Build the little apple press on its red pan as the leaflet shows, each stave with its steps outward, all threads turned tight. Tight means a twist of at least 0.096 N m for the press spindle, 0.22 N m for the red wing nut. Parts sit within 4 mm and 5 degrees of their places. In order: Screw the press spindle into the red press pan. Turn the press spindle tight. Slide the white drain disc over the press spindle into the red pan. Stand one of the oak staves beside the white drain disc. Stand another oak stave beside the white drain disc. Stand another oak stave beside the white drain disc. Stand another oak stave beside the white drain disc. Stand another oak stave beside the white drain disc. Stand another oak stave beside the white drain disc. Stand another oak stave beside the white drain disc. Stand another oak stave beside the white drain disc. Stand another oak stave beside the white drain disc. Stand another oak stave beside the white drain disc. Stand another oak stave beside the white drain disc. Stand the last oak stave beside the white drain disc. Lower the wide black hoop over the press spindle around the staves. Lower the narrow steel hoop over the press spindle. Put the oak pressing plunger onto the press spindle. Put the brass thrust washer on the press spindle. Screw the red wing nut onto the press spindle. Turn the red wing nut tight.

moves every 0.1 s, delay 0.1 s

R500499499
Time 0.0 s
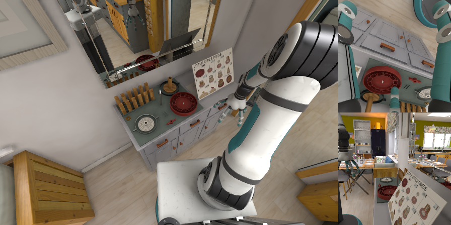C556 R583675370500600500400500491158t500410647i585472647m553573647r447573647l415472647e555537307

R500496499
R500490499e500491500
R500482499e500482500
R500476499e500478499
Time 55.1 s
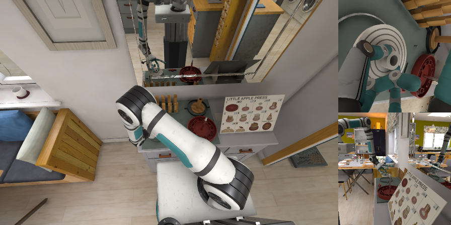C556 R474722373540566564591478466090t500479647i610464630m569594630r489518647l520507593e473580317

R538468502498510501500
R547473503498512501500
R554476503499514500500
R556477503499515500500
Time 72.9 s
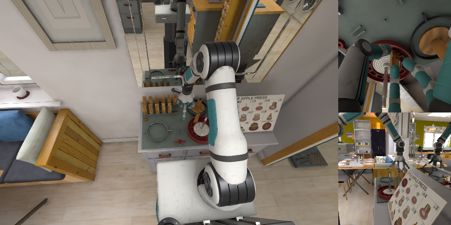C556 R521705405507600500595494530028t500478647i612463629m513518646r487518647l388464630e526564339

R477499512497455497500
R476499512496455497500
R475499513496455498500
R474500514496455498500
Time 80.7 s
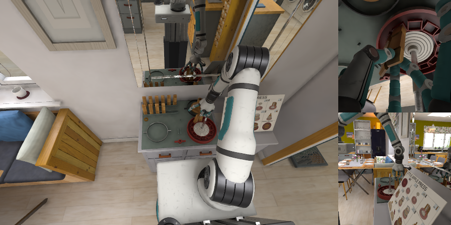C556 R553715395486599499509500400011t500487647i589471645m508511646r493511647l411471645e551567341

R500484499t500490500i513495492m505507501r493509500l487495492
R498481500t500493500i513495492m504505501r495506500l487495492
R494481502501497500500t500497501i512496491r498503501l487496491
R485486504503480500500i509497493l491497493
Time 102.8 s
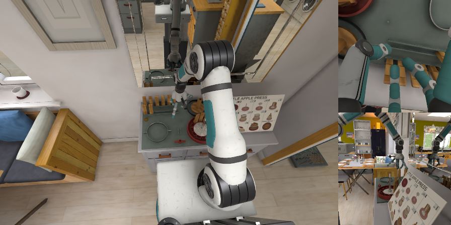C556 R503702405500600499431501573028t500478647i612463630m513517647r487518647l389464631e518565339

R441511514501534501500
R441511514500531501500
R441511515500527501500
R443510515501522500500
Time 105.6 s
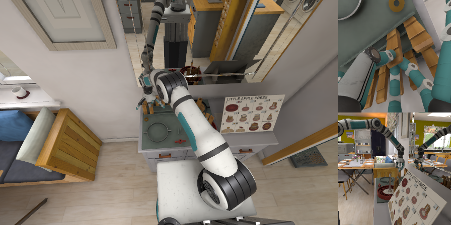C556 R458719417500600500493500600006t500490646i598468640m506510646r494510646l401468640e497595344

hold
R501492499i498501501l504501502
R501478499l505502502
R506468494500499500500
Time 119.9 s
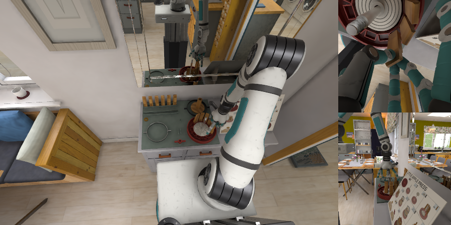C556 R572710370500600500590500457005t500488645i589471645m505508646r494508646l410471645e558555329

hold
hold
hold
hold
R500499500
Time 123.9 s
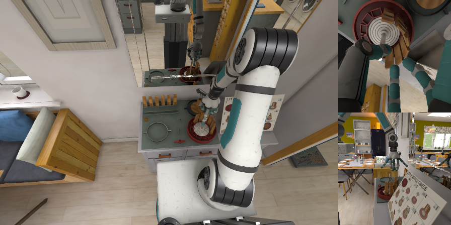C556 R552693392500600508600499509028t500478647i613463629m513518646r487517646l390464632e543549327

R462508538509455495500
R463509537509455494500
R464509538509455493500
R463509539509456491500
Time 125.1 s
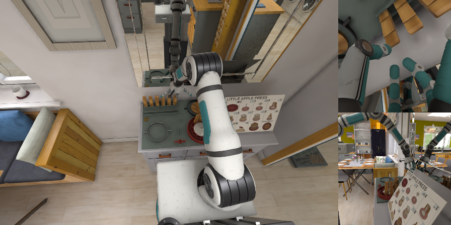C556 R506709440498594534492466594028t500478647i613463629m513518646r487517646l389464631e522579347

R501502499
hold
hold
hold
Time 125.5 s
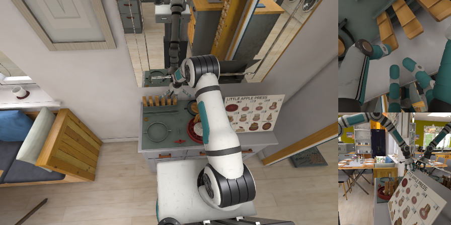C556 R505711440497594534493466594028t500478647i613463629m513518646r487517646l389464631e521580347

R502499499
R503499499
R503499498
hold
hold
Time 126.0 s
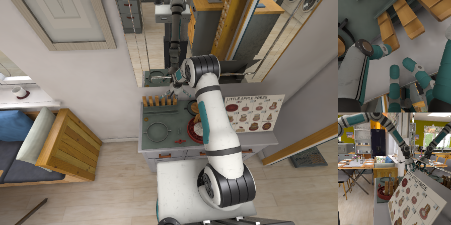C556 R506711440497594534493466594028t500478647i613463629m513518646r487517646l389464631e522579347

hold
R501507499t500504500m498498500r502498500
R501514499t500505500m497496500r502497500
R501516499t500505500r502497500
R501513499t500505500m497496500r502497500
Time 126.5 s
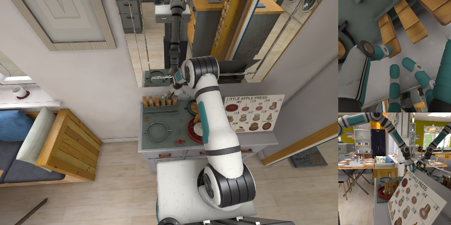C556 R506715440497594534493466594022t500482647i613463629m511516647r489515646l389464631e521583349

R501508499t500505500m497496500r503497500
R501503499t500505500m497496500r503497500
Rt500505500m497496500r503496500
Rt500501500m499499500r500499500
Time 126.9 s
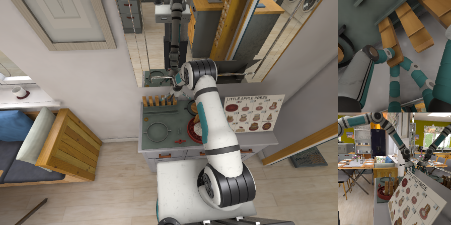C556 R506719440497594534493466594013t500488647i613463629m509512647r491513647l389464631e521585349

Rt500511493i498501502m494491493r505492494l500500499
Rt500521485i495502504m489483486r511484487l503501502
Rt500527478i493503506m486478481r514479482l505502504
Rt500526480i494502505m487479483r513480484l505502504
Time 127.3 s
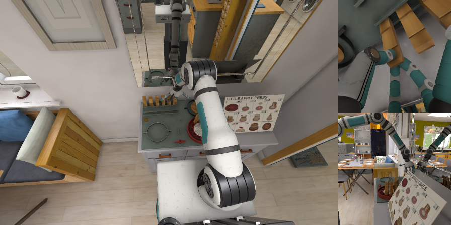C556 R506719440497594534493466594008t500490646i609464632m507511646r493511645l393465635e521585350

R501498500t500525481i494502505l503501503
Ri494502505m487478483l502500501
R500498500i494502504r512479484
Ri494502504l502501501
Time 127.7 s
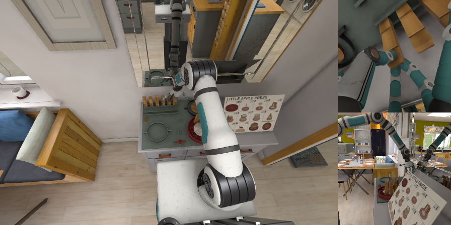C556 R506719440497594534493466594007t500491645i602467638m506511646r494512645l400467640e521585350

Rt500524482i494502504l504502503
Ri494502504m488478483l505502503
R502490499
R502476499
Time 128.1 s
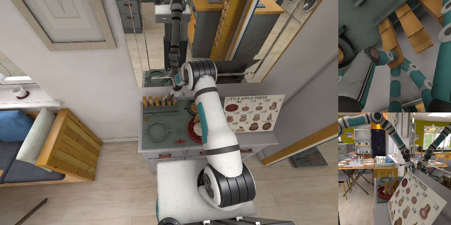C556 R506718440497594534493466594007t500491645i595469643m506511646r494511645l404469642e521584349

R502467491i499500500l503501501
R504467477499499500500
R507474462498497499500t500525480r510481485l503501502
R510483448498495498500i498501501l504501502
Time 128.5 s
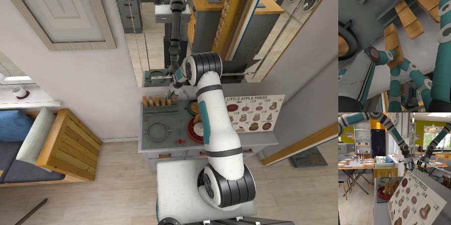C556 R507705433497594533492467594006t500490646i593470643m506510645r494510645l408470644e523569342

R511491438497494498500
R511494435496493499500t500526480i497501501m489480485r510482486l501500500
R511496435496492499500r510482487l501500500
R511496436496491498500
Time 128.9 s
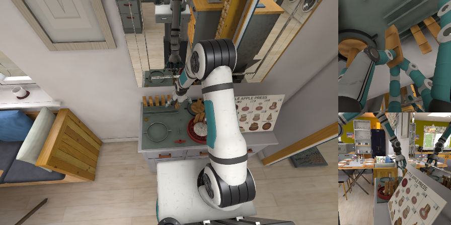C556 R511701407496596529482471594006t500489646i590471645m506509645r494509644l411471645e525555332

R512496436495491498500
R513496436495491498500
R516497443496492499500
R519497454496493499500
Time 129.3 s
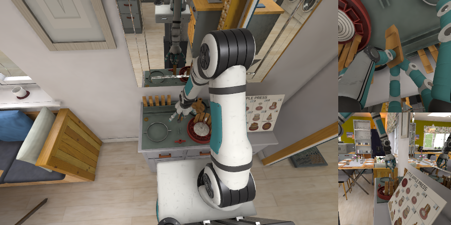C556 R516700379496597523468477592006t500489646i590471645m506509645r494509644l411471645e528545322

R521497463497494499500
R523497470497494500500
R526498476497495500500t500527479i499500501m490480485r509482486
R529498479498495500500
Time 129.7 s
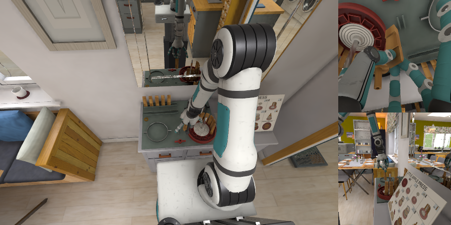C556 R525699364495598518460481590006t500490646i590471645m506509645r494509644l411471645e533541317

R538499482498494500500
R550498485498493500500
R560500490497493499500
R563503494497493499500m491480486r508482488
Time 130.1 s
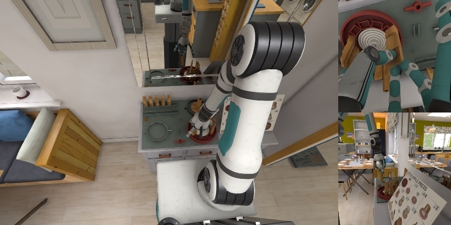C556 R543698357493599515452484586006t500489646i589471645m506509645r494509644l411471645e546540315

R554510501497494499500
R539519509498495499500
R523524514
R511525516499498499500
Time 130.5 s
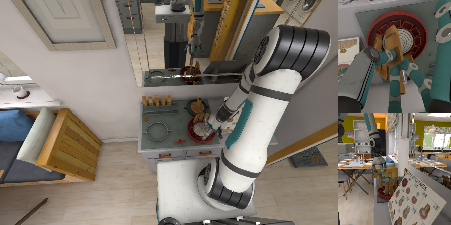C556 R564704360492599511445487582006t500490646i589471645m506509645r494509644l411471645e557547322

R504518511
R501507504
hold
hold
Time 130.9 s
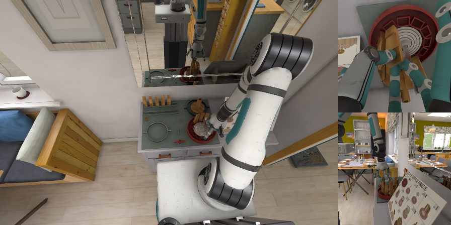C556 R566710363493599510444488582006t500490646i589471646m506509645r494509644l411471645e559551326

hold
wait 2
R500500499
hold
Rt500527478m492480486r507481487
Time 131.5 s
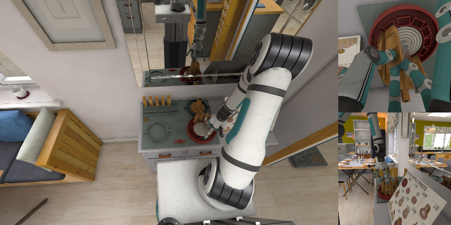C556 R566710364493599510444488582006t500489646i589471646m506509645r494509644l411471645e558551326

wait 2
R501499497500501500500
R502499496
R502500497
R501501498
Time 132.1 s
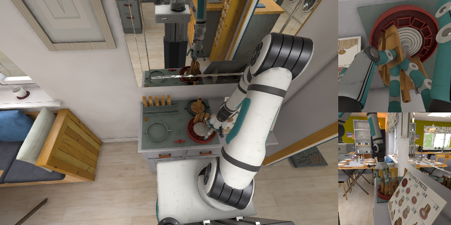C556 R566710363493599510444488582006t500489646i589471646m506509645r494509644l411471645e559551326

R500501499
R500502499
R500504499
R500507499t500528478m493479486r506481488
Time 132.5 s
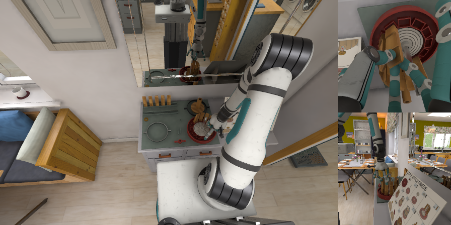C556 R566711363493599510445488582006t500489646i589471646m506509645r494509644l411471645e559552327

R500510499
R501511499
R501506499
R500501499
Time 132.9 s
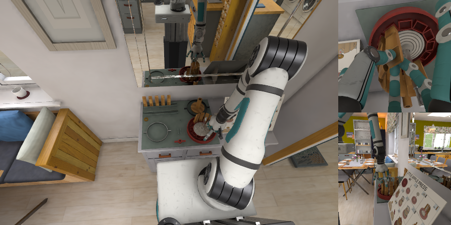C556 R566716363493599510444488582006t500490646i589471646m506509645r494509644l411471645e560555330

hold
R500500499
Rt500522484m493485490r506487491
Rt500508495m498494497r502495497
R500499499t500499500m501500500r499500500
R500498499
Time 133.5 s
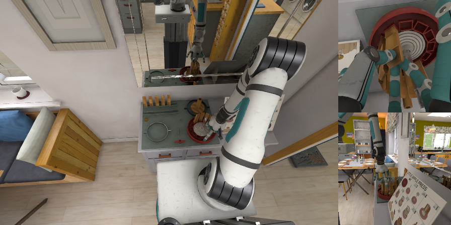C556 R566716363493599510444488582007t500488646i589471646m507509645r494510645l411471645e560555330

Rm501501500r499501500
R500498499t500500499
R500495499t500498499m502502499r498502499
R501490499t500492499i508497496m505506500r495506500l492497496
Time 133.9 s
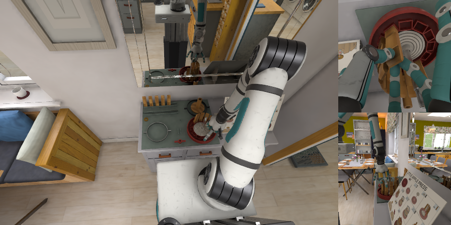C556 R566715363493599510445488582011t500486646i589471646m508511645r492511645l411471645e560555329

R501483499t500491500i513496492m505507501r494507501l485495491
R500476498t500494501i513496492m503505502r496505502l484495490
R499469499500501500500i512496492l486496490
R497464502501503500500i512496491l489497492
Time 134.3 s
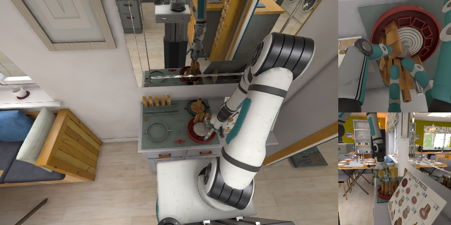C556 R566706363493599510445488582027t500478646i602467638m512517646r487518646l397466637e557547322

R494463505501503500500i509497493
R487470513502503500500l496499497
R479481521502504501500
R470494530502506501500i502500498m501500500
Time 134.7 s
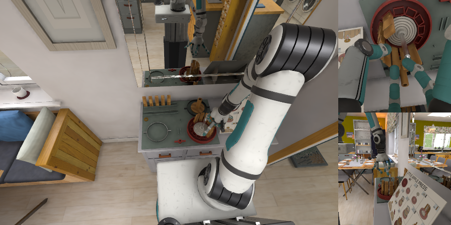C556 R562692368494599513449486585028t500478647i611464630m512518647r487518646l388464630e551540315

R464504538503507501500i501500499
R461510541505508501500
R460511541505509501500
R460511541505510502500
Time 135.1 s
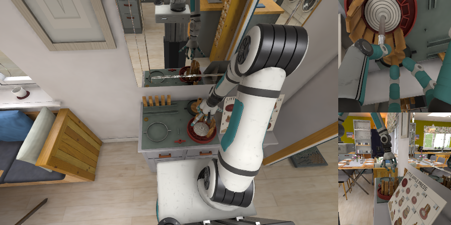C556 R546695384495598518459481589028t500478647i613464629m513518647r487518646l388464630e542546323

R460511541506510502500
R460512541506509502500
R459512542506509502500
R459512542506509503500
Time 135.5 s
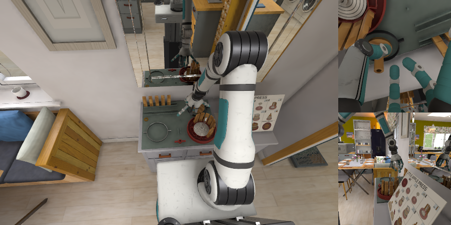C556 R528700403496596526473474593028t500478647i613464629m513518647r487518646l388464630e532555333

R460512541506509503500
R460512541505508502500
R460512541504507502500
R461511541504506503500
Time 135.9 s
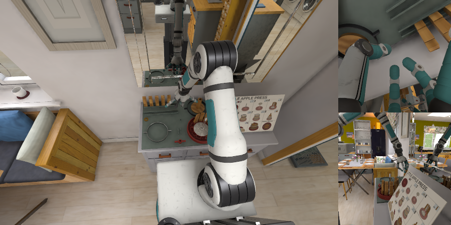C556 R510706422497594533486467593028t500478647i613464629m513518647r487518646l388464630e522567341

R464510539504505502500
R472508530503503501500
R480506521
R491502511
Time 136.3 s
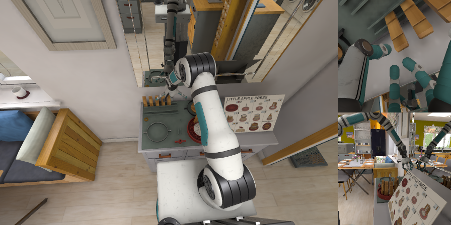C556 R495710437498593537492463593028t500478647i613464629m513518647r487518646l388464630e516579346

hold
hold
R501499499
R501501499t500502500m498499500
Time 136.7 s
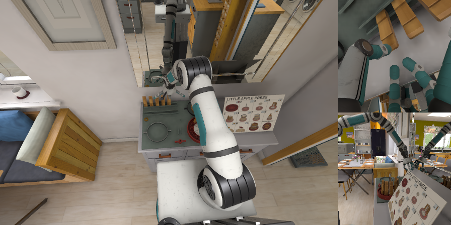C556 R493711439497593537492463592028t500478647i613464629m513518647r487518646l388464630e515580346

R501507499500501500500t500505500m497496500r502497500
R501514498t500505500m497496500
R501516498500501501500t500505500m497495500r503497500
R502513499t500505500m497495500r503496500
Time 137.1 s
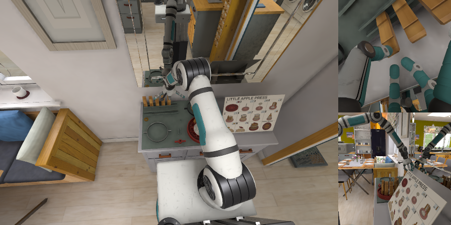C556 R493716439498593537493463593021t500483647i613464629m511515647r488516646l388464630e515584348

R502507499t500505500m496495500
R501504498t500505500m496495499r503496500
Rt500500499m499499499r503496500
Rt500502499m498497498r500499499
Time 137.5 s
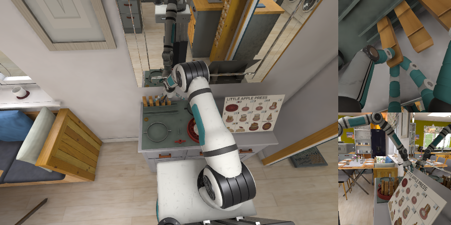C556 R493719439497593537494463593012t500487647i613464629m507511648r491513647l388464630e514586348

Rt500512493i497501502m493489493r505492494l501500501
Rt500523486i494502505m488482487r510485488l504501503
Rt500528479i494502505m485477481r514480483l507502506
Rt500526480i494502505
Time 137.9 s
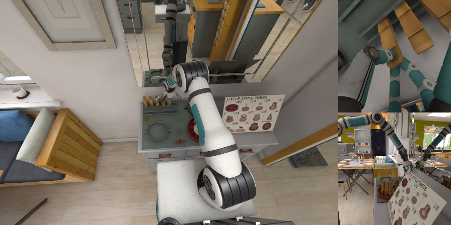C556 R493719439497593537494463593008t500490646i609465632m506511647r493511646l391465632e514586348

Ri494502505m486476481r513480484l506502505
R502497500t500524481i494502504l506502505
Ri494502504m487476481l506502505
Ri493502504
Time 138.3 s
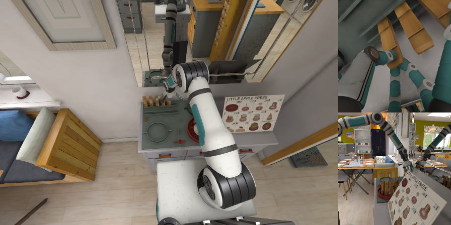C556 R494719439497593537494463593007t500491645i601467638m505511647r493511645l397467638e515586348

Rt500524482i493502504
Ri493502504
R501491499
R501477499i495502503m487475481
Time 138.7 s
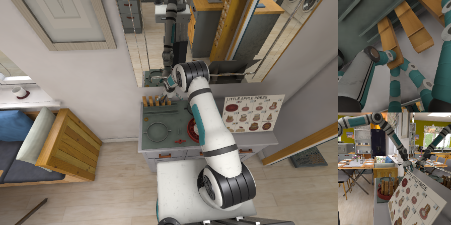C556 R494718439497593537494463593007t500490645i594470643m505511647r493511645l400468640e515585348

R505467493
R512465483499500500500
R521470471498500499500
R529477460497500499500t500526480i499500500m488477482r511482485
